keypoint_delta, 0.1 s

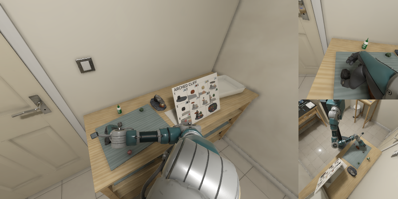R -253 617 355, -47 88 -2, -17 -6 98, 57, tips 15 11 124, 24 83 126, 6 83 125, -10 40 66, -21 39 59. Base. Head -57 41. Camera 673, 0 66 75, 100 0 0

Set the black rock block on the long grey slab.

R498503501501501496500500505t500500500i500500500m500500500r500500500l500501499 B500500500 E501500
